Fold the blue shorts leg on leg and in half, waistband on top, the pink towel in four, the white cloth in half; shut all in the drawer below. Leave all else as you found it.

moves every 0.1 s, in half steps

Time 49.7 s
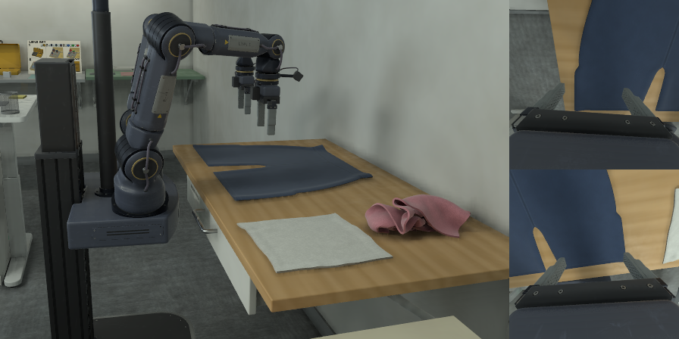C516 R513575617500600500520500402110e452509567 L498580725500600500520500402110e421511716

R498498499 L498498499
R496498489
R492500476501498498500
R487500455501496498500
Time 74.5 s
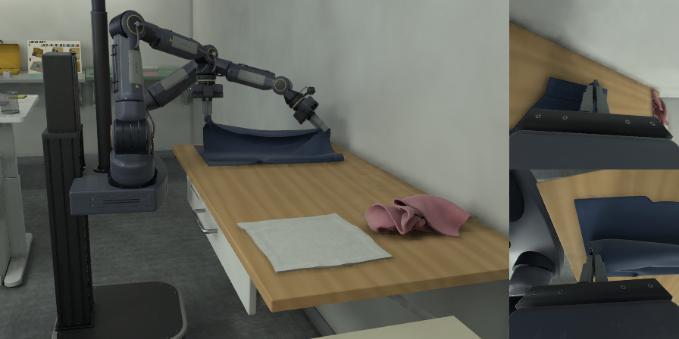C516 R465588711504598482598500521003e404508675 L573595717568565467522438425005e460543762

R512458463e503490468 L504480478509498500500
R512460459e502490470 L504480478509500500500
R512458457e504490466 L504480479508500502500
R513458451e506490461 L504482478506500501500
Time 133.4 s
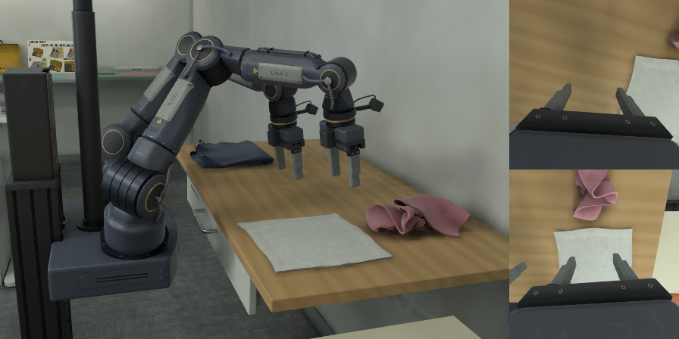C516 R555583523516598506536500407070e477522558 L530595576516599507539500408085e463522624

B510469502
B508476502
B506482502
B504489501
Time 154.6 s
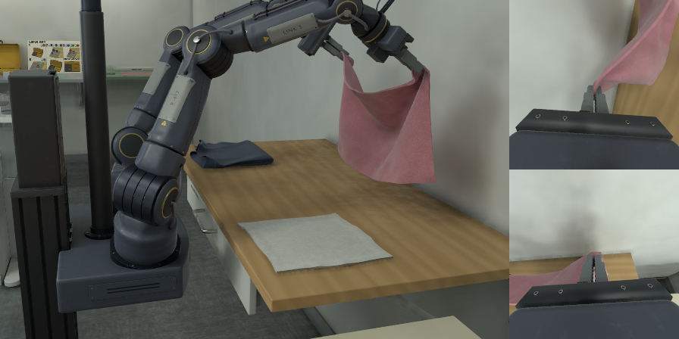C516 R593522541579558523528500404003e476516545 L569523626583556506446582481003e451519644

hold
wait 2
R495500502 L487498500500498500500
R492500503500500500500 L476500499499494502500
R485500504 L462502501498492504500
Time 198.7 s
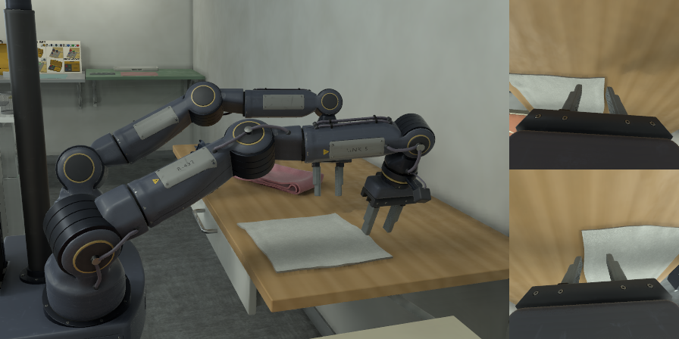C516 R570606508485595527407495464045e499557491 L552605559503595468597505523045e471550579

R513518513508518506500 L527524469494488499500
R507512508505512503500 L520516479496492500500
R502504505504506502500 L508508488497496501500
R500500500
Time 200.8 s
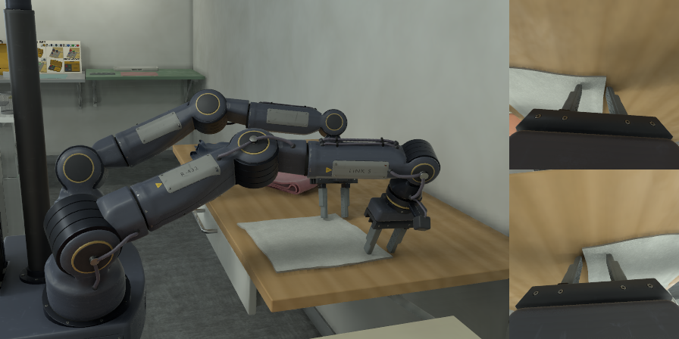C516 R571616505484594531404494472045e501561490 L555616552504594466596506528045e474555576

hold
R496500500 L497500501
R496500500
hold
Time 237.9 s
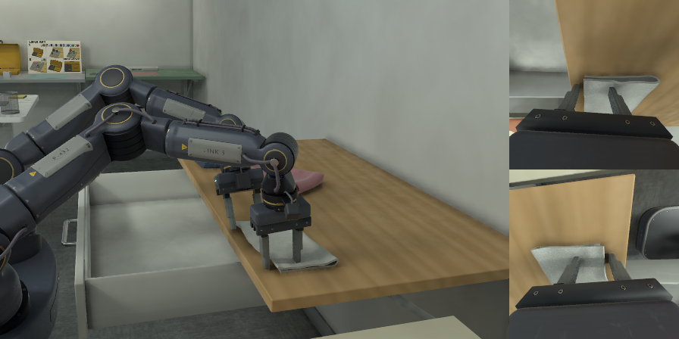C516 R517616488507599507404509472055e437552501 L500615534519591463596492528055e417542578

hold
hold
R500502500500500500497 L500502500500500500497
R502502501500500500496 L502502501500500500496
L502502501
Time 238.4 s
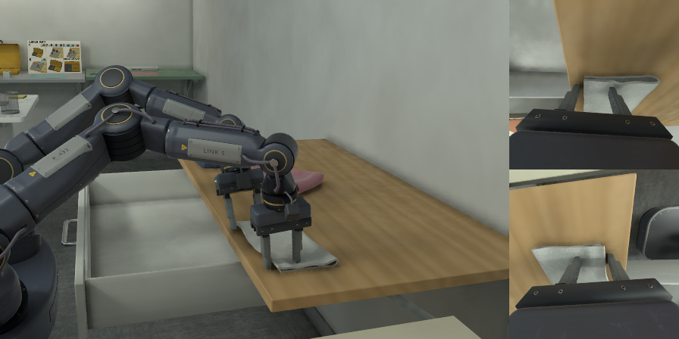C516 R518616488508599507404509472051e437553501 L501615534519591463596491528055e417542578

R503502499502500501497 L502502501
L504502502
R502502501500500500497 L502502501502500501497
R502502501 L502502501
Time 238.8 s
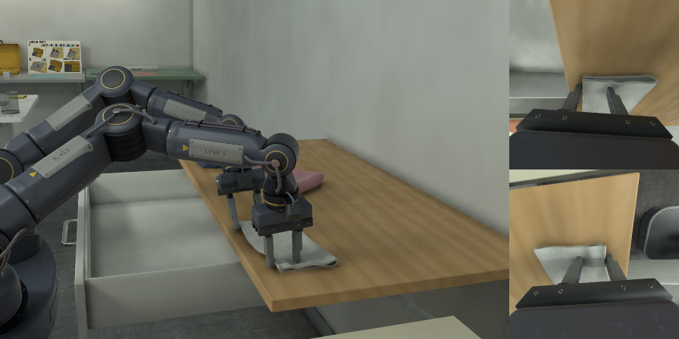C516 R519616489508599508404510472045e437553500 L502615534519591463596491528048e417543578

R502502501499500502497 L502502501499500502497
R503502499 L504502502
R503502499500500500497 L502502501500500500497
R503502499 L503504499
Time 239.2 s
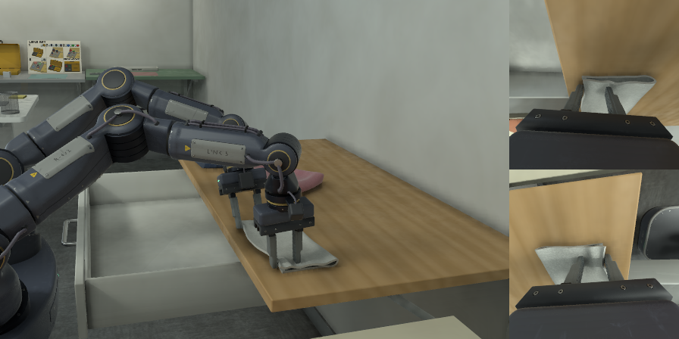C516 R519616489508599508404510472039e438553500 L502615535519591463596491528042e418543578

R502502501500500500497 L503504499502500501497
R502502501
R502502501499498502497 L502502501500500500497
R502502501 L502502501
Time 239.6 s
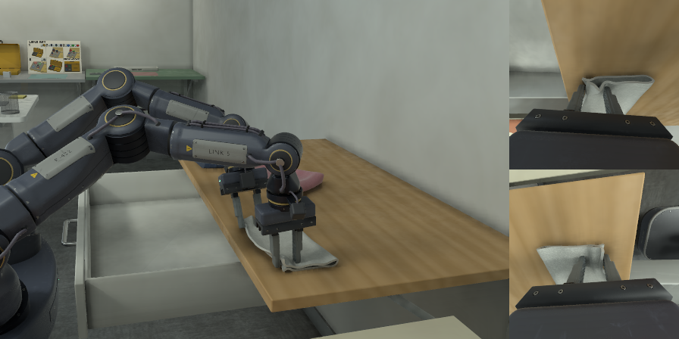C516 R520616489507599507405509472033e439553499 L503615535520591463596491528036e418544577

R502502501500500500497 L502504501499500502497
R503502499 L503504499
R503504499502500501497 L502504501502500501497
L502504501
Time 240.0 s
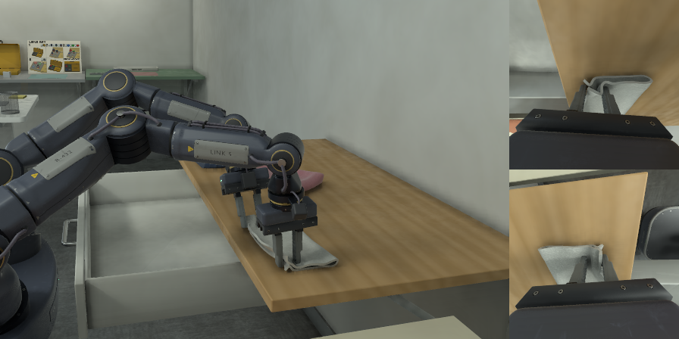C516 R521616489507599508405509472027e439554499 L504615535519591463596491528029e419544577

R500502500499500502497 L500504500500500500497
hold
R498504499500500500497 L496504498499500502497
hold
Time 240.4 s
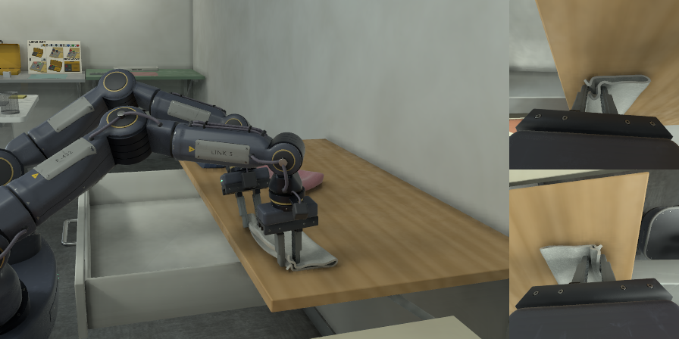C516 R521616489508599508405510472021e440554499 L504615535520591463596491528024e419544577

R496502498500500500497 L496504498501500503497
hold
R496504498499500502497 L496504498502500501497
hold
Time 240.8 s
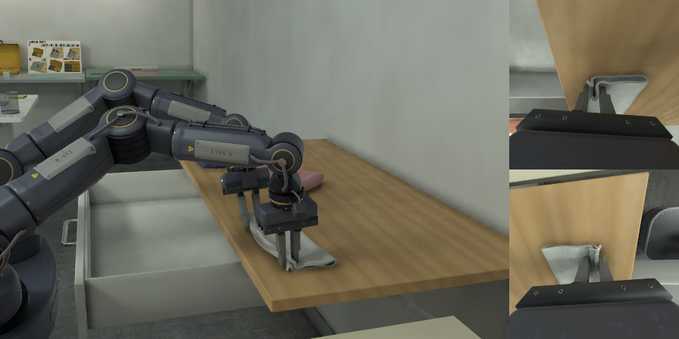C516 R521616489508599507405509472016e439554499 L504615535520591463596491528018e419544577

R496504498499500502497 L496504498499500502497
hold
L496504498501500503497
hold
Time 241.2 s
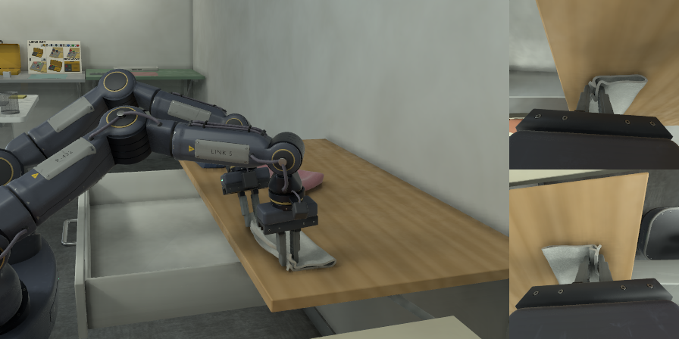C516 R521616489508599507405509471014e439554499 L504615535519591463596491528014e419544577

L496506500500500500497
hold
hold
L496506498501500503500
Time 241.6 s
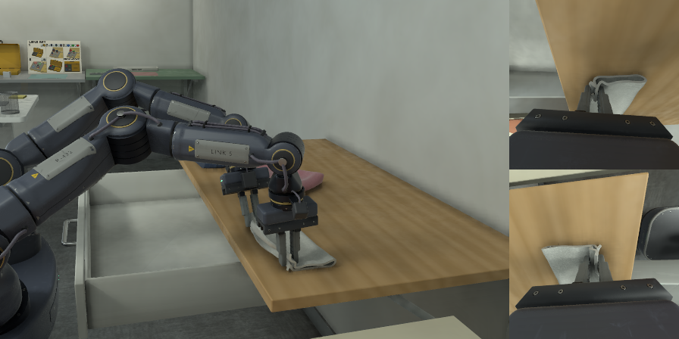C516 R521616489508599507405509471014e439554499 L504615535520591463595490528012e419544577

hold
R498504499502500501494 L496504498501500503495
hold
L496506500501500503497
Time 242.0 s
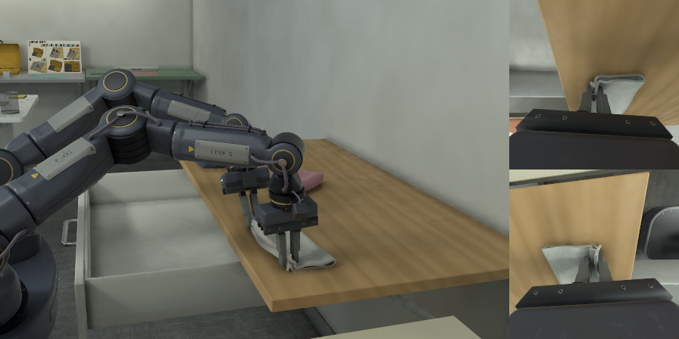C516 R521616489508599508405510471014e439553499 L504615535520591463595491529007e419544577

hold
L496506500502502501497
R496504498499502502496
hold
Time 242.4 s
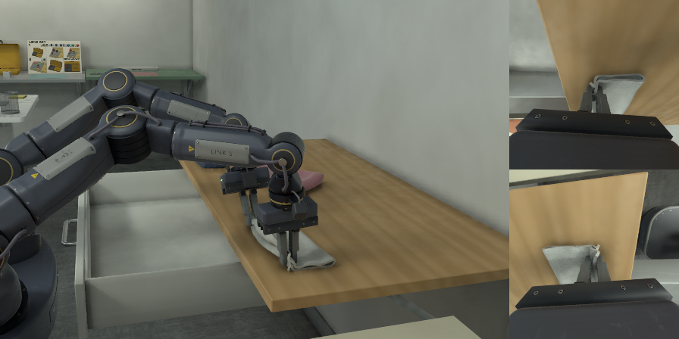C516 R521616489507599508404509472010e439553499 L504615535520591463596490528007e419544577

hold
hold
R498504499500500500497e503482486
R498504499500500500497e504464470
R498504499500500500497e504456462
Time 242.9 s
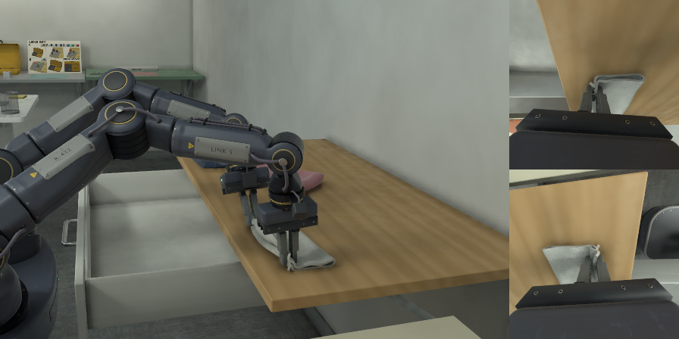C516 R521616489508599508404509472010e439549496 L504615535520591463596490528007e419544577

R499504497499500502497e506462461
R497504496499500502497e508468462
R498504499500500500497e508468457
R498506499500500500497e509472455
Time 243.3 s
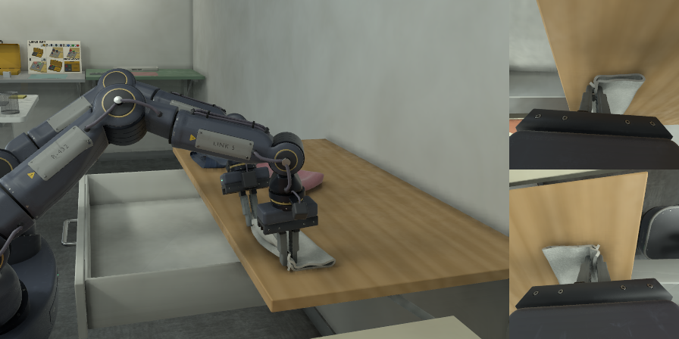C516 R521616489507599508404509472010e440541487 L504615535520591463596490528007e419544577

R498504499500500500497e511476456
Re512480454
R499506497499500502497e513486455
R498504499e511492470
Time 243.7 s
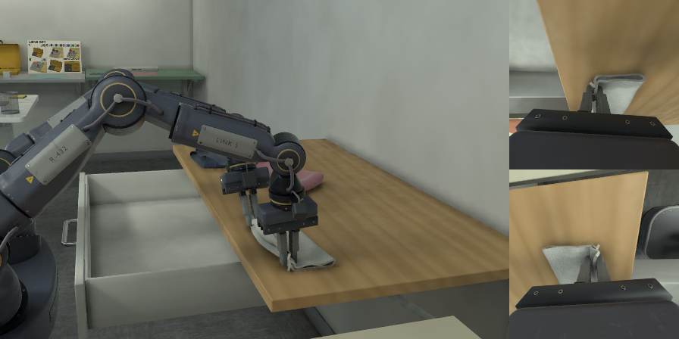C516 R521616489507599508404509472010e442536478 L504615535520591463596490528007e419544577

hold
R498504499500500500497
R498504499500500500497 L496508500499500502500
hold
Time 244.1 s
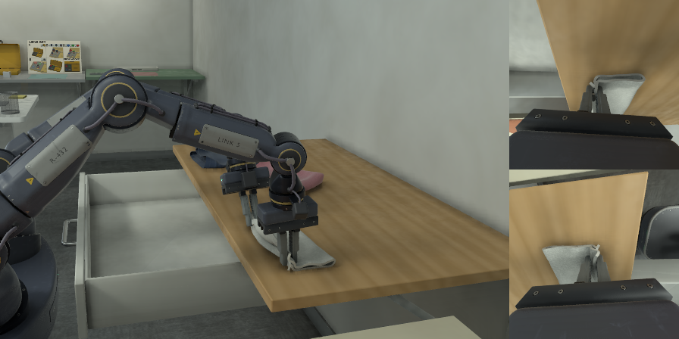C516 R521616489507599508404509472010e442535476 L504615535520591463596490528007e419544577

R498504499500500500497
R499504497500500500497 L497506501
R503496499 L501500503
R506486501499500497497 L505492503502500501500
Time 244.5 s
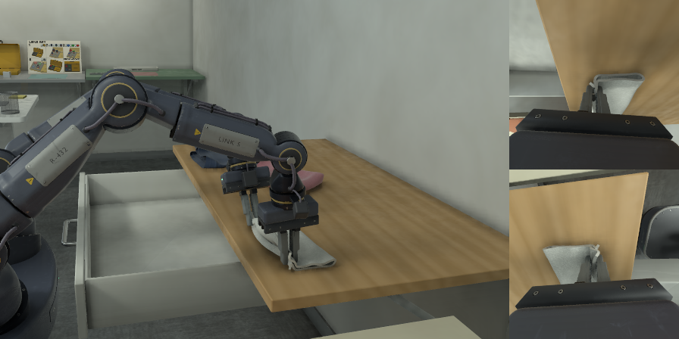C516 R522615490507599508404509472009e442535476 L505614535520591463596491528006e419544577

R511474501500500496497 L509478504503500499500
R513460502501500494497 L512466504502500496500e502500496
R512450504503500495500 L512454504503500495500e497496496
R508444506503500495500 L508448506504500493500
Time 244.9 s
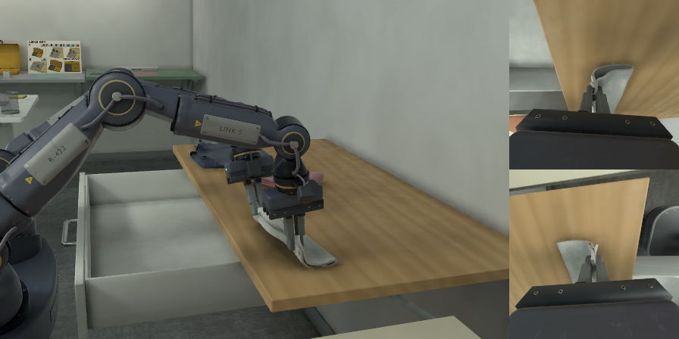C516 R524607491511599509405513472007e441534475 L508607536522591464595488528006e419543576

R498442508501500494497 L501440507502500492500
R491436513501500494500 L494436513501500494500
R487436518501500494500 L488436519502500496500
R485440521 L486442524502500496500
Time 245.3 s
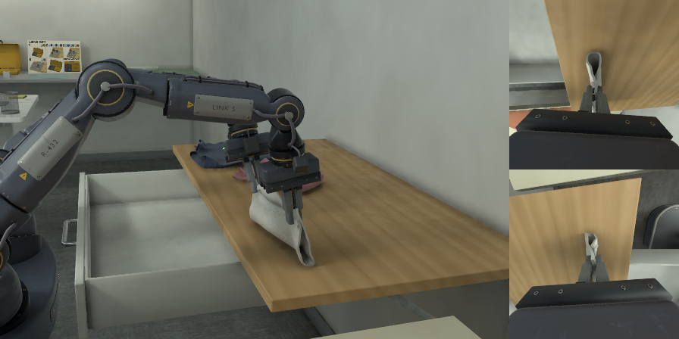C516 R523594494515598510406517472007e437529474 L506594539526590465595484528006e415538576

R481456524502500496500 L485456526503500495500
R478472527503500495500 L484470528501500494500
R471486526 L477486529
R463492529500500496500 L469492531502500496500
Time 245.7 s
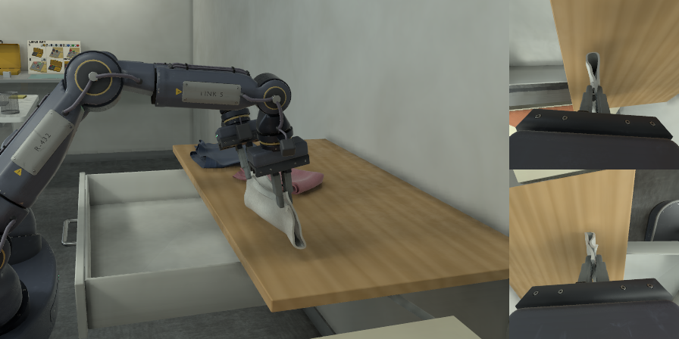C516 R518588500517598511406520472007e432525475 L502588546529589466594481528006e409534579

R456494530500500496500 L462496532502500496500
R451494531502500496500 L454496533502500496500
R447496534502500496500 L452496534502500496500e452484530
R445498535502500496500 L449496535502500496500
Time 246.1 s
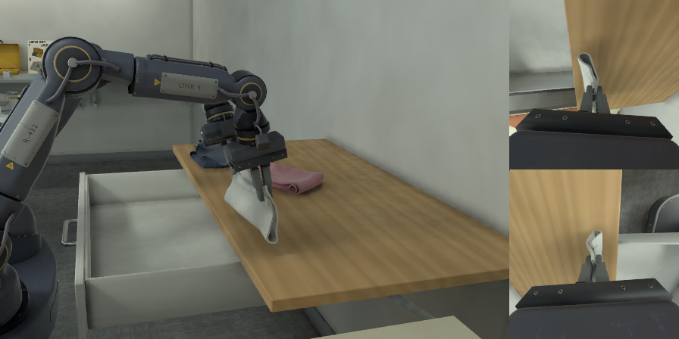C516 R507588507520597511406522473007e422520477 L493588553531589467593478528006e399529584

R440498535502500496500 L445496538502500496500
R442496531502500496500 L447496534
R446496531500500496500 L448498532502500496500
R451498531 L453500532
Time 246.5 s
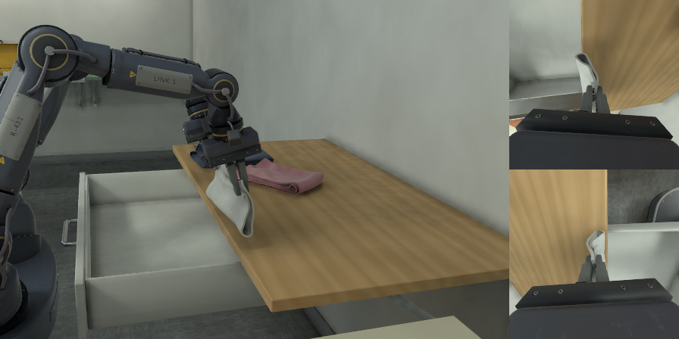C516 R495587514523597512407525473007e412516478 L482588561533589468593475528006e386525588

R454500529501500498500 L456500530500500496500
R463504524502500496500 L462504526
R466516523 L466514523502500496500
R469528522502500496500e478502518 L470526523
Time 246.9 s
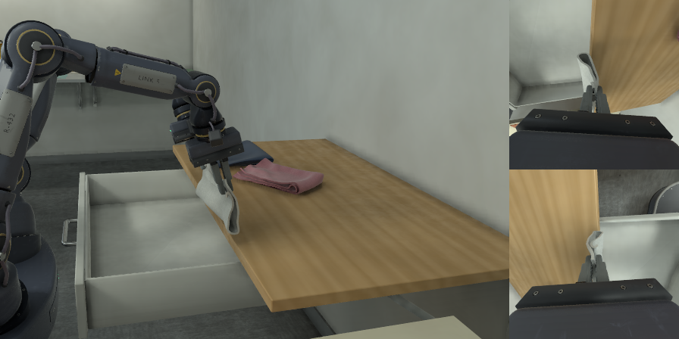C516 R488590520524596512408527473007e405514479 L474590567535588468592473528006e377522589

R470540521 L471540521501500498500
R472548520502500496500 L471548521502500496500
R476550517 L476548517
R479546514 L481544515
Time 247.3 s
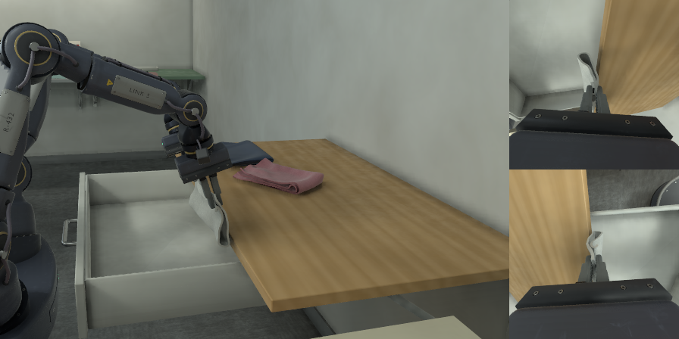C516 R482600525526596513408529473007e402515483 L469600571536588468592472527006e374522591

R487536509501500498500 L487536509501500498500
R491524504 L490526506
R495510502 L493512501
hold
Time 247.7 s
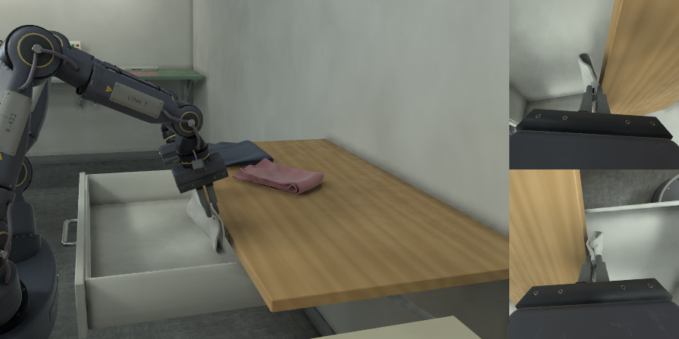C516 R481605526526596513408529473007e401516485 L467605573537587468592471527006e373523592

R499498497
hold
hold
hold
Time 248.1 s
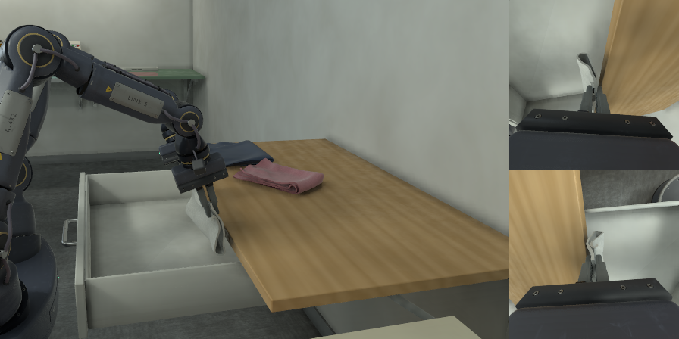C516 R481605526526596513408529473007e402516485 L467605573537587468592471527006e373523592

hold
L499498497501500498500
hold
hold
R499508497501500498500 L501508498
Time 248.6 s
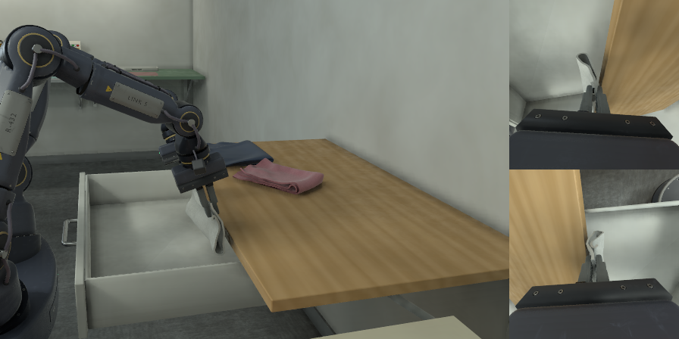C516 R481605526526596513408529473007e402516485 L467605573537587468592471527006e373523592

R502520496 L501520498
R504534497499500497500 L501534498501500498500e512518517
R502544496500500496500 L501544498502500496500
R501552498 L503550499
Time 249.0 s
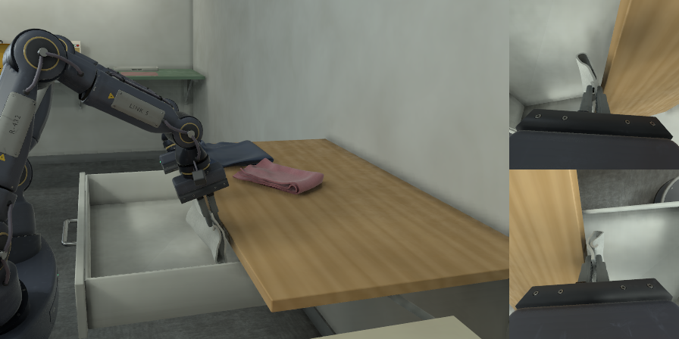C516 R481612526528595513409530473007e403518488 L468612573538587469592470527006e375526595

R501554498 L501554498502500496500
R502552496502500496500 L502552496
R500548496 L499548497502500496500
R498546495502500496500 L499544497
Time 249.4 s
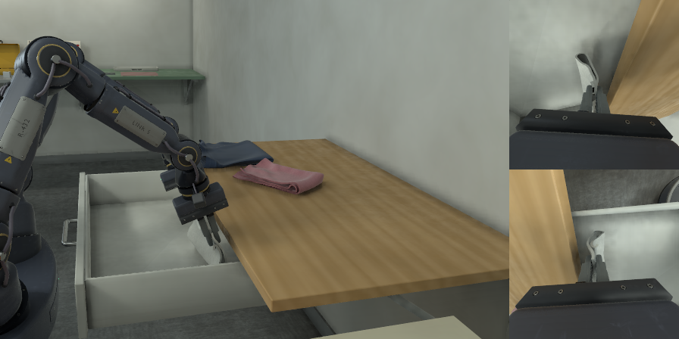C516 R482624526529595514409532473007e407522491 L468624572539587469591469527006e380530598

R497540496 L496540498502500496500
R489534495502500496500 L489534495502500496500
R481532493502500496500 L481530493503500495500
R476528490500500496500 L475528492
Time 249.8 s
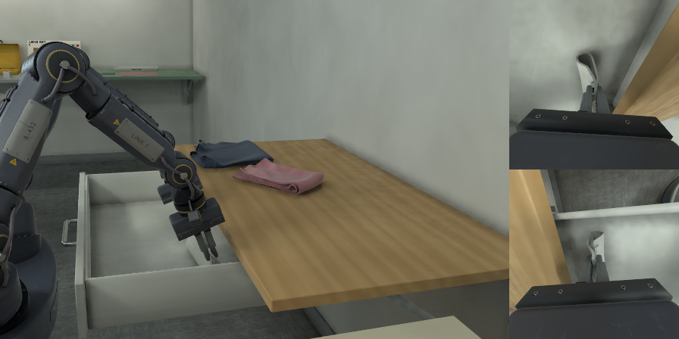C516 R480632525531594515410534474007e409523493 L466632572541586470590466526006e381533600

R473526491500500496500 L471528490500500496500
R470526492502500496500 L471526490
R473526491502500496500 L473524491502500496500
R472524488 L471524490
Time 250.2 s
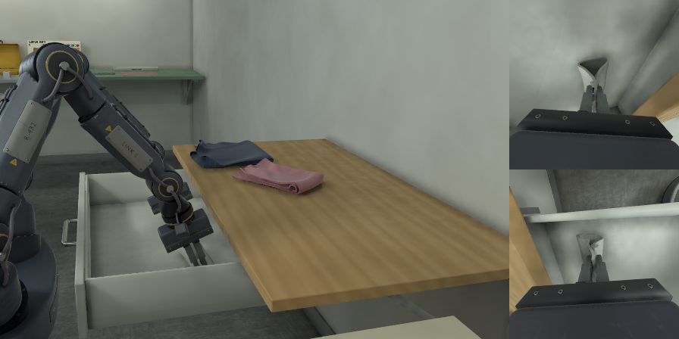C516 R474638523533593515411536474007e408524494 L460638570543585470590464526006e380534601

R470524489502500496500 L470524489502500496500
R470522489 L470522489
R473522491502500496500 L473520491502500496500
R481522493 L479520492
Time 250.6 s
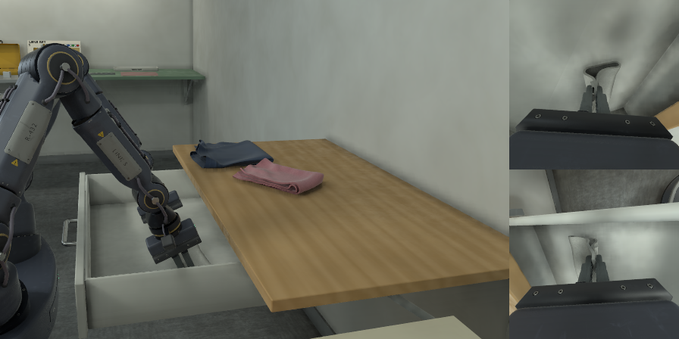C516 R468643522535592516411538474007e407524494 L454643568545584471589462526006e380535602

R489520495 L488520496501500498500
R497518496 L496518498501500498500
R501514498 L503514499
R504510500501500498500 L504510500
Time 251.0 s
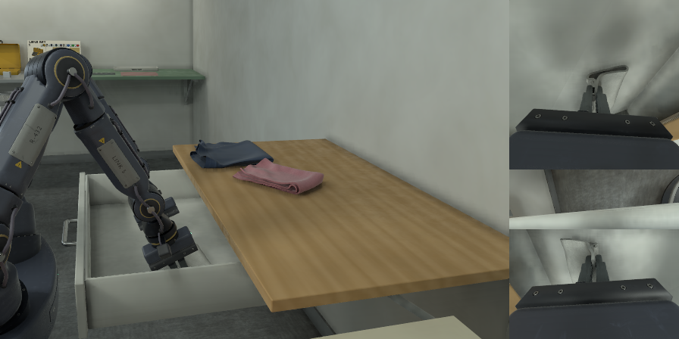C516 R467648521536592516411539474007e410526496 L453648568545584471589461526006e381537603

R504506500 L504506500
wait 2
L500498500
hold
R499500497
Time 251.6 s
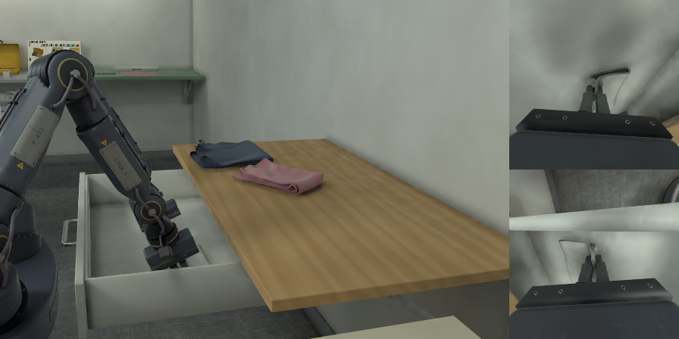C516 R468649522536592516412539474007e411527496 L454649568545584471589461526006e382538603

hold
R499498497500500500540 L498498499500500500540
R499498497500500500540 L498498499500500500540
R499498497500500500540 L498498499500500500540
R499496497499500502536 L499496497500500500540
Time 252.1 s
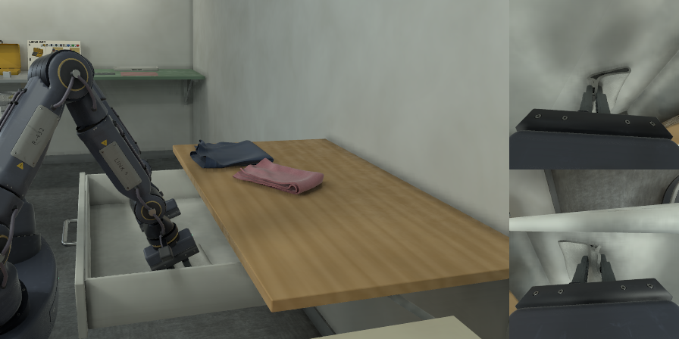C516 R468649521536592516411539474028e411527496 L454649568545584470589462526010e382538604

R496492498 L497492496499500502540
R496488498499500502500 L496488496500500504500
R495484497498500504500 L495484497500500504500
R493482496499500506500 L493480496500500504500
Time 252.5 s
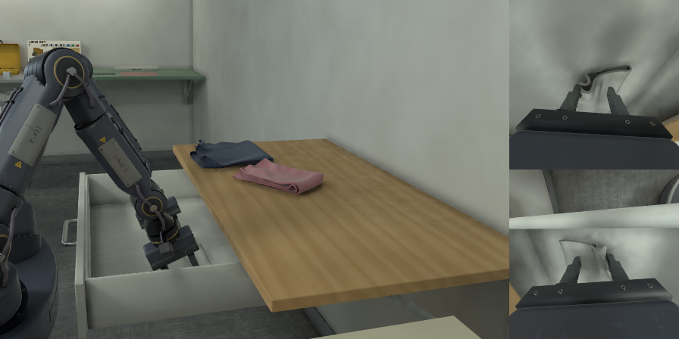C516 R467646521534593515411537474050e409525495 L453647568543585470590464526050e381536603

R488474496499500506500 L487472496497500505500
R483464494498500508500 L482464491496500507500e472480493
R477454493498500508500 L477456493498500508500e468474488
R476446490496500507500 L477448493498500508500e465468480
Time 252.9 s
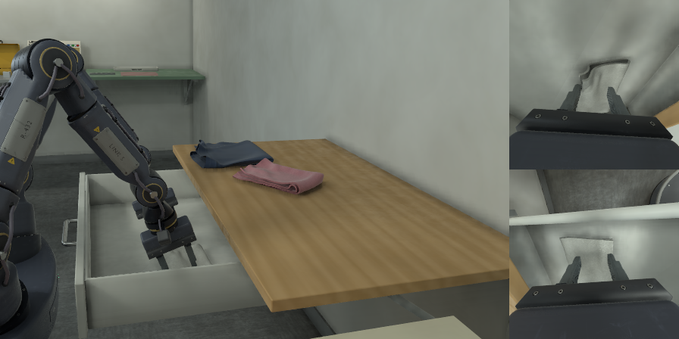C516 R464639521528595514409531474050e404521492 L450639567539587469591469527050e376531600

R478444491496500507500 L479442492498500508500e464468478
R483446494497500510500 L486444493498500508500
R491444496498500508500 L491442496498500508500
R496440496498500508500 L495440497498500508500
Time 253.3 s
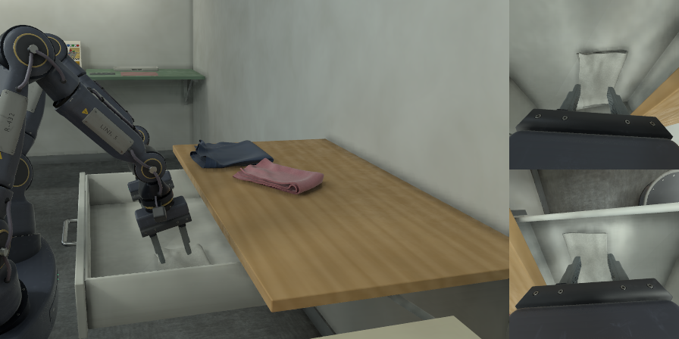C516 R460627519523597512407525473050e396516487 L447627566533589468593475528050e368524595

R495438497498500508500 L495438497498500508500
R496432498498500508500 L496432496496500507500
R495436497496500507500 L497434496496500507500
R497442496496500507500 L497440496498502508500
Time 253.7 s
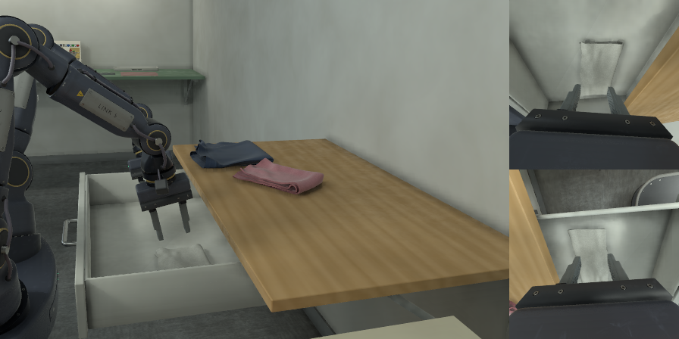C516 R459613519517598510406519472050e392512481 L446613566528590466594481528050e363519589

R499450497 L497450496499502506500
R499462497498500504500 L499462497498500504500
R496476498 L498476499
hold
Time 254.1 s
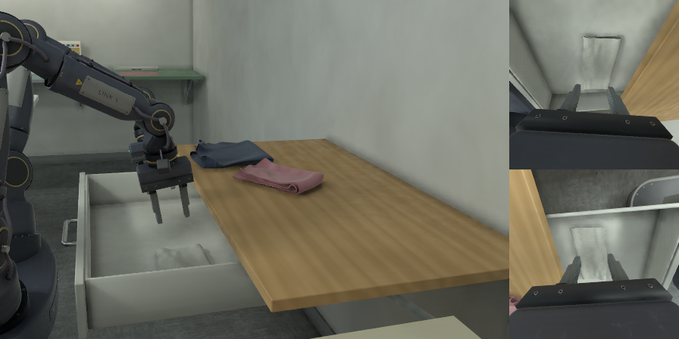C516 R459605519514599509405516472050e391511478 L446605566525590465595484528050e361516585

hold
L499498497
L499498497
hold
hold
L499500497
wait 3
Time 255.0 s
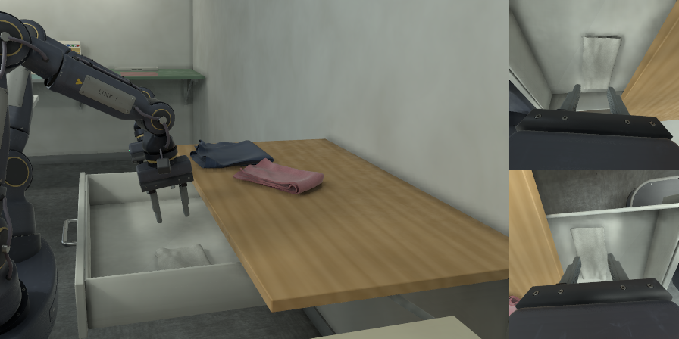C516 R459605519514599509405516472050e391511478 L446605566525590465595484528050e361516585

R500496496502498501500 L504494506504502500518
R500494491499496502500 L508490515509506500500
R501490485499494502500 L513486527513510500500
R501488480499492502500 L518484536518512500500
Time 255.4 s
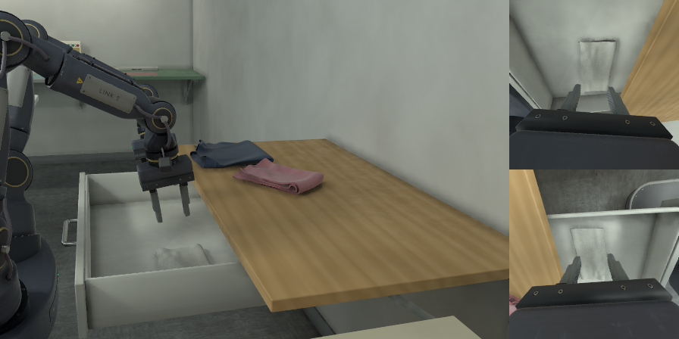C516 R460604518513599509406515470050e392510476 L448603569524592469596483523050e362517586

R502486474496490503500 L525480544522514500500
R504486470496490504500 L530478551525516499500e523514516
R504484470496490504500 L533482555527518500500
R504484470496490503500 L536484558527518500500
